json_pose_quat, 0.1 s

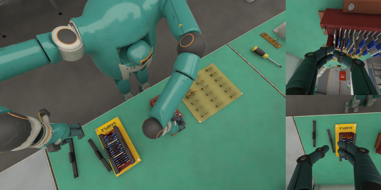R 341 -389 236, 0 0 -100, 0 100 0, 21, tips 0 -20 145, 12 18 147, -12 18 147. L 494 16 86, 11 63 -77, -99 6 -9, 0, tips 0 8 144, 12 -5 146, -12 -6 146. Base. Camera 500 -175 713, -32 17 -93, 53 85 -3
{"right": {"position": [0.341, -0.389, 0.236], "rotation": [0.002, -0.001, -1.000, 0.000], "gripper": 0.021, "thumb": [0.000, -0.020, 0.145], "index": [0.012, 0.018, 0.147], "middle": [-0.012, 0.018, 0.147]}, "left": {"position": [0.494, 0.016, 0.086], "rotation": [0.273, -0.658, 0.673, 0.197], "gripper": 0.000, "thumb": [0.000, 0.008, 0.144], "index": [0.012, -0.005, 0.146], "middle": [-0.012, -0.006, 0.146]}, "base": [0.000, 0.000, 0.000]}

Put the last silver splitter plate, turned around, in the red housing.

{"right": {"gripper": 0.022, "index": [0.012, 0.019, 0.146], "middle": [-0.012, 0.019, 0.146]}, "left": {"position": [0.494, 0.016, 0.082], "rotation": [0.273, -0.658, 0.673, 0.196], "thumb": [0.000, -0.013, 0.132], "index": [0.012, 0.015, 0.135], "middle": [-0.012, 0.011, 0.136]}}
